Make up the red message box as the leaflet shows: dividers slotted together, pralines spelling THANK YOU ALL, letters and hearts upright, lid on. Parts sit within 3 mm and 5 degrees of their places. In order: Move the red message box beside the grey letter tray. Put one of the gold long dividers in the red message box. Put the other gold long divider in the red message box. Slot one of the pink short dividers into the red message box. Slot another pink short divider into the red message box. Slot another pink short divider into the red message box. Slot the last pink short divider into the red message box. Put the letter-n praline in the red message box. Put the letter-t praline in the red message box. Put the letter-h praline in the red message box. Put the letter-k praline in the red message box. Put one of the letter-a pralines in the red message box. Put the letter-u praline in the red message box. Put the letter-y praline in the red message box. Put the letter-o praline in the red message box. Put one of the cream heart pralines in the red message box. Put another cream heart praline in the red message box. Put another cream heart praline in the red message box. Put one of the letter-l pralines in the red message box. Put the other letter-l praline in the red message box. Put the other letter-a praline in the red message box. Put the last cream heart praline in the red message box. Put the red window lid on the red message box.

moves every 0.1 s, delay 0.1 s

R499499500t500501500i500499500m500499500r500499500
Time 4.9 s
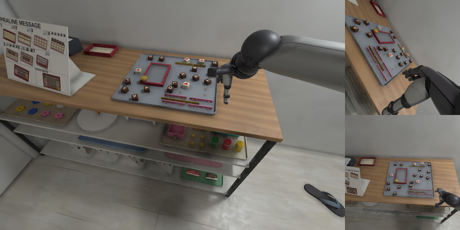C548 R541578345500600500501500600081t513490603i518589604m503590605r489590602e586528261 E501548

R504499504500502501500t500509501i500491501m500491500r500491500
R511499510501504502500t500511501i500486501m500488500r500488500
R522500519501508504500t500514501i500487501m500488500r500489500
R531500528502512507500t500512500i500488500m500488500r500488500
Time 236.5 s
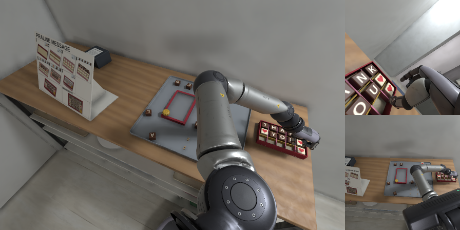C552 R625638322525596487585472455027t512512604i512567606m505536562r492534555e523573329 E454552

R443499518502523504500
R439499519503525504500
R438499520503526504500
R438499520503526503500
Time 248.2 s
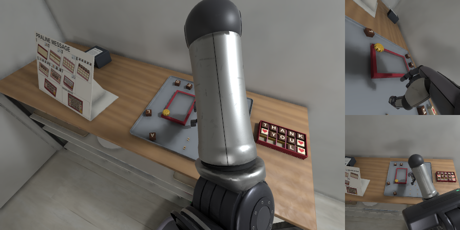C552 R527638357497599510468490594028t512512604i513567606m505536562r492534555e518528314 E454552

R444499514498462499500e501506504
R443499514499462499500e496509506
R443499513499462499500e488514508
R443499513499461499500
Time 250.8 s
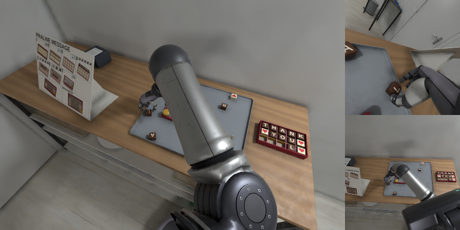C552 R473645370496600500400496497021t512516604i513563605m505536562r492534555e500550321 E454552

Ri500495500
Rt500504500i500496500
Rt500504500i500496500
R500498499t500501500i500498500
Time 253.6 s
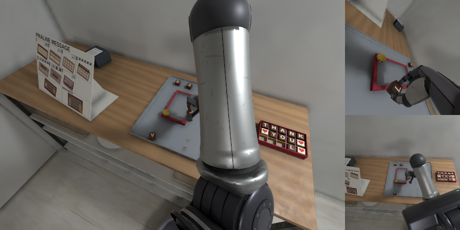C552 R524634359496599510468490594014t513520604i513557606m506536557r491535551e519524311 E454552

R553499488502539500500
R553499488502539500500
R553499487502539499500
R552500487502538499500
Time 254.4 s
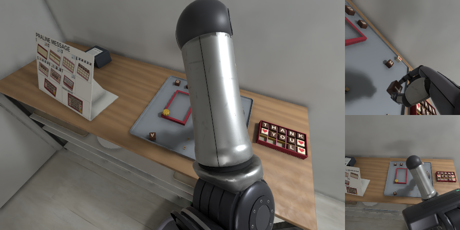C552 R563634349509599512560485578014t513520604i513557606m506536557r491535551e514528314 E454552

R549499479502539498500
R549499479501539498500
R549499479501539498500
R549500478501539497500
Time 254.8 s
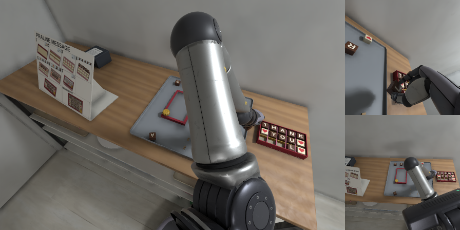C552 R582633341516598507590482540014t513520604i513557606m506536557r491535551e512534317 E454552

R549500479500539497500
R548499480500538498500
R545499481500535498500
R540500482500531498500
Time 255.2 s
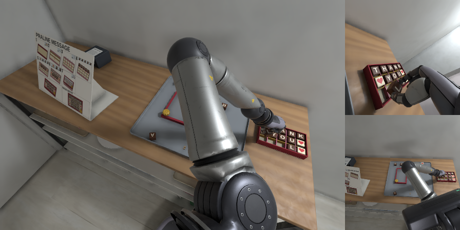C552 R600634333520598499598480493014t513520604i513557606m506536557r491535551e510548323 E454552

R532503485500524498500
R524507489499518498500
R516509493499512499500
R510509495500508499500
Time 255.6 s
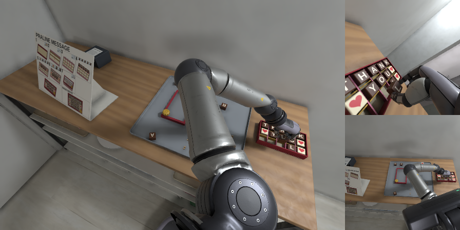C552 R611636328521598492591478465014t513520604i513557606m506536557r491535551e514562328 E454552

R505506496
R502504498500502500500
R500501499500501500500
hold
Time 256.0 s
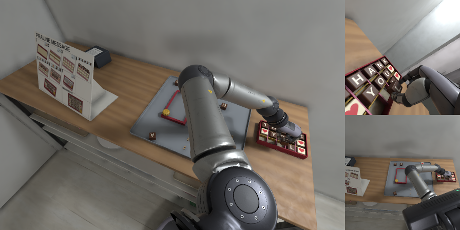C552 R613638327520597491589478460014t513520604i513557606m506536557r491535551e516567329 E454552

hold
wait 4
R500504498500501501500
R501509498
R501515498500501501500
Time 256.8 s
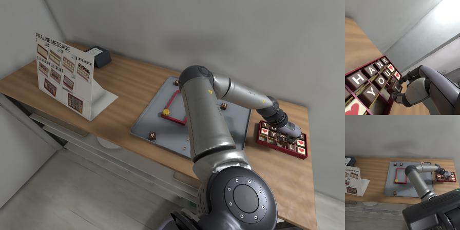C552 R613639327520598491589478460014t513520604i513557606m506536557r491535551e516568329 E454552

R501518499
R500515499
R499510499
R499504499
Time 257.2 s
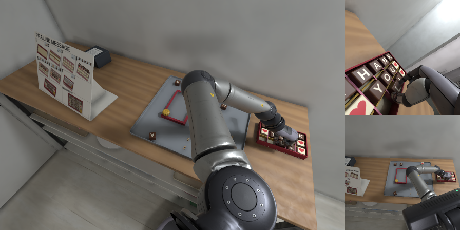C552 R614645327519598491589479459014t513520604i513557606m506536557r491535551e518572329 E454552

R499502499
hold
hold
Rt501503500i500496499
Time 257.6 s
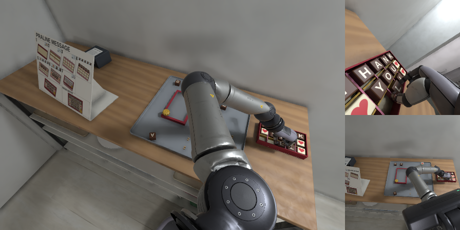C552 R614646327519598491589479459014t513521604i513557606m506536557r491535551e518573329 E454552

R500499499t500501500i500498500
Rt500499500i500501500
R499498499t500498500i500502500
R499495499t500496500i500503500
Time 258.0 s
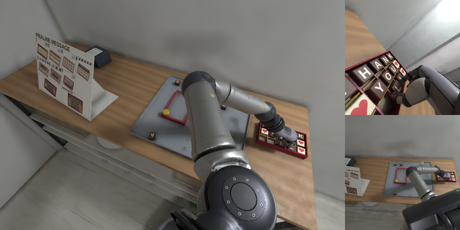C552 R614646327519598491589479459015t513520604i513559606m506536557r491535551e519572329 E454552

R499489499t500495500i500504500
R499480500t500493500i500508500m500500502r500499502
R497475501500498500500t500495500m500500504r500499503
R491481503500493500500m500500504r500499504
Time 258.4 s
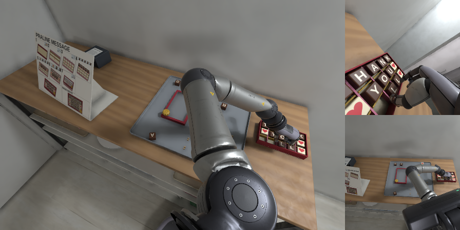C552 R614641327519598491589479459024t513514604i513565606m506536558r491534552e518570329 E454552

R483490505500487501500m500500503
R472496510500478501500
R463499514501471501500
R456499516501465501500m500500501
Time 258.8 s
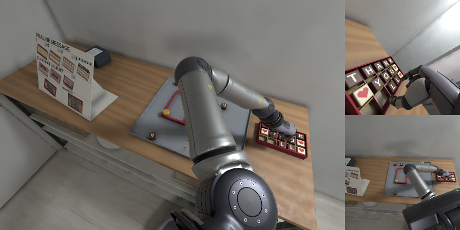C552 R607638330520598495595480477027t513512604i513567606m506536562r491534555e514561328 E454552

R452499517500462502500
R451499519500461502500e507455485
R451499520500461502500e508463486
R451499520500461502500e509471487
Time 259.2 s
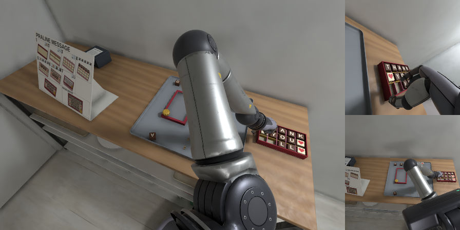C552 R590638337518598504595482523027t513512604i513567606m506536562r491534555e513544323 E454552

R451500519500460502500e510476489
R451499519499460502500
R452499519499461502500
R451499519499461502500
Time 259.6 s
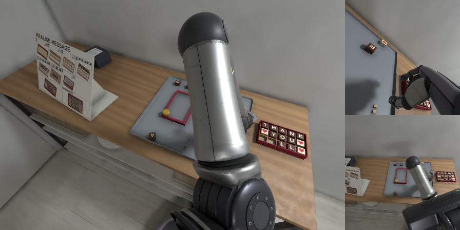C552 R572638344513599510573484567027t513512604i513567606m506536562r491534555e515534318 E454552

R452500517499461502500
R452500514498461502500
R451500511498461501500
R451499506498461501500
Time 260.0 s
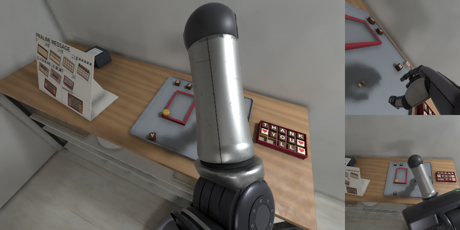C552 R552638351504599512527487595027t513512604i513567606m506536562r491534555e518530316 E454552

R451499501498460500500
R451499496498460500500
R450500492498461500500
R450500489498461500500
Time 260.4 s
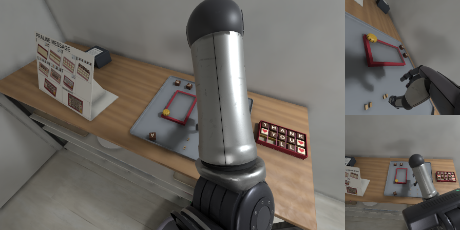C552 R536637351499599511483489598027t513512604i513567606m506536562r491534555e518528314 E454552

R449500488498461499500
R450500488498461499500
R449500488498461499500
R449500487498461499500
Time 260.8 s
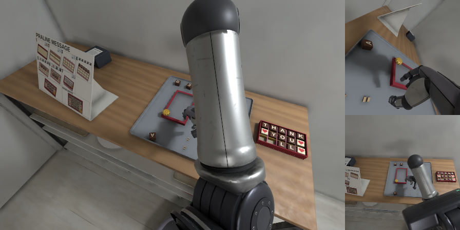C552 R515637346495600507434492575027t513512604i513567606m506536562r491534555e515526313 E454552

R449499487498460499500
R449499487499460498500
R450500487499461498500
R453500488499465498500
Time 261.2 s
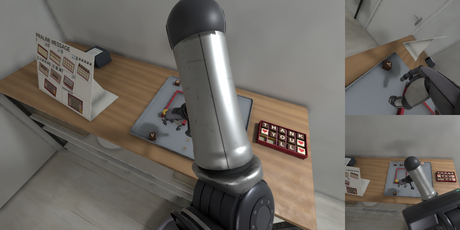C552 R498637342495600503408494539027t513512604i513567606m506536562r491534555e510526311 E454552

R459501489499469499500
R467504491500475499500
R475509493500481500500
R483511496500487500500
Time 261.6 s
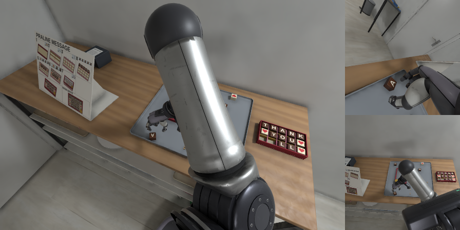C552 R484639339496600500400496503027t513512604i513567606m506536562r491534555e502529310 E454552

R490511497500492500500
R494507498
R497503498500498500500
R498501498
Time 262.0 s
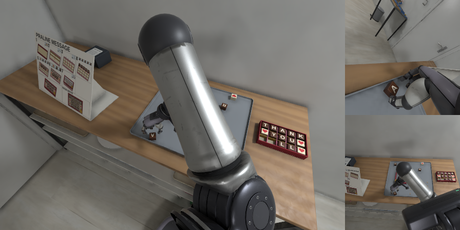C552 R480642338496600500400496493027t513512604i513567606m506536562r491534555e499533312 E454552

hold
hold
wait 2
R500505499t500505500i500495499
R500510498
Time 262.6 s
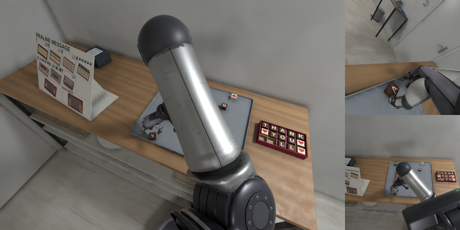C552 R480643338496600500400496492027t513512604i513567606m506536562r491534555e498533312 E454552

R500510498t500505500i500495500
R500507499t500504500i500496500
Rt500504500i500496500
Ri500495500
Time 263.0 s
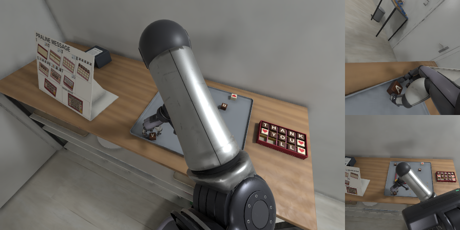C552 R480646337496600499400496492019t513517604i513562605m506536562r491534555e498535313 E454552

Rt500504500
Rt500504500i500496500
R500498499t500501500i500499500
R500496499t500504499i500495499m500500498r500500499
R500492499m500500497r500500498
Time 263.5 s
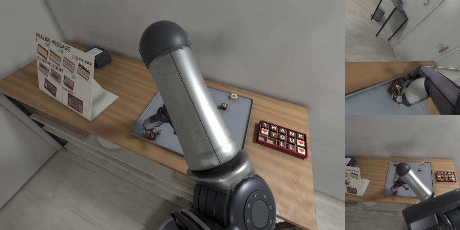C552 R480646337496600500400496492014t513520605i513558606m506536562r491534555e498536314 E454552

R500487499t500506499i500494499
R500479499500501500500i501494499m500500497r501500498
R501473499r500500498
R501478499500501500500m500500498
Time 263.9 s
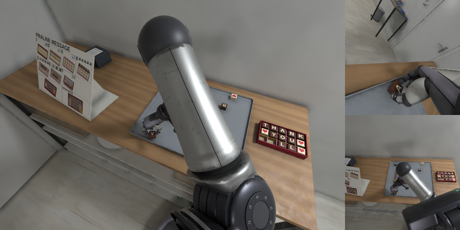C552 R480642337496600500400496493014t513520604i512557605m506536559r491534553e498532311 E454552

R501488499
Rm500501499r500501499
hold
hold
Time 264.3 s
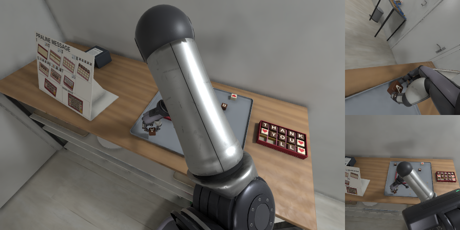C552 R481636337496600500400496494014t513520605i513557605m506537557r491534551e498529308 E454552

R506494501500506500500
R514489504500512500500
R527489507501522501500
R536494510501529502500
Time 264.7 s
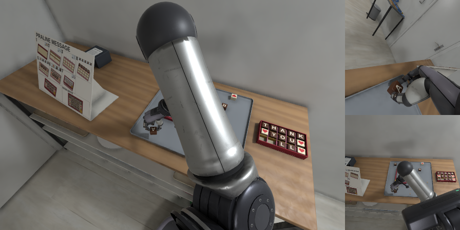C552 R484634339496600500400496503014t513521605i513557605m506537557r491535551e501526307 E454552

R544498512501535502500
R547500513500538502500
R547500513501539502500
R547499513501539501500
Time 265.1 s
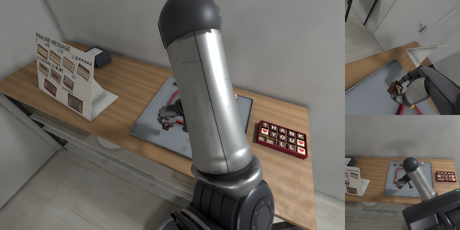C552 R497634343494600502408493540014t513521605i513557605m506537557r491535551e509524309 E454552

R547499513501539501500
R547499514502539501500
R547499514502539501500
R547499514502539500500
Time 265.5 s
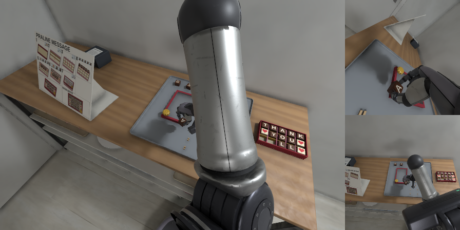C552 R517634349494600507444491582014t512521605i513557605m506537557r491535551e516523310 E454552

R547500512502539500500
R547500510502539500500
R547499508502539500500
R546499504502539499500
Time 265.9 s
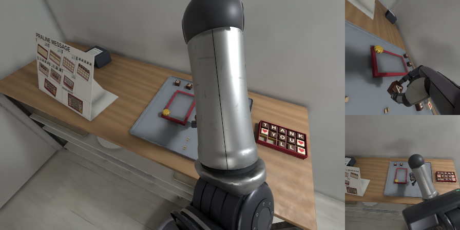C552 R532634353498599511483489598014t512521605i513557605m506537557r491535551e516524311 E454552

R545499499503539499500
R545499494503539499500
R544499489502539499500
R544499485502539498500
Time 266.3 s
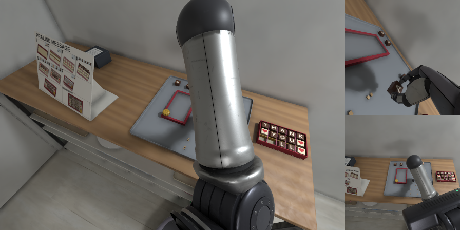C552 R549634353504599513532486594014t512521605i513557605m506537557r491535551e514527313 E454552

R544499483502539498500
R544499481502539498500
R544499481501539498500
R544499481501539498500
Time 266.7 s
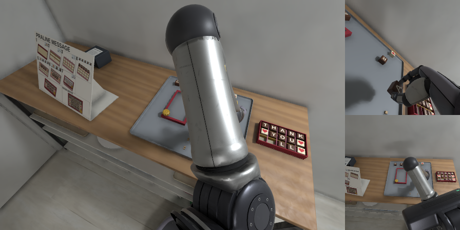C552 R568634347512599511576483562014t512521605i513557605m506537557r491535551e508533316 E454552

R544499481501540497500
R544499481500540497500
R544499481500539498500
R544499482500538498500
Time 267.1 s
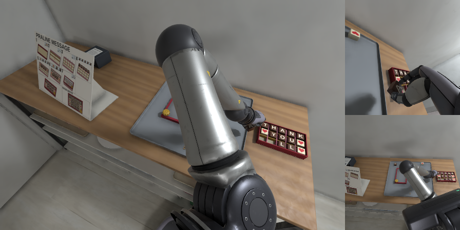C552 R585634339519598504597481518014t512521605i513557605m506537557r491535551e503545320 E454552

R541499483500535498500
R536500485499531498500e509545514
R528503487499525498500e513537511
R522507489499519498500e516531509
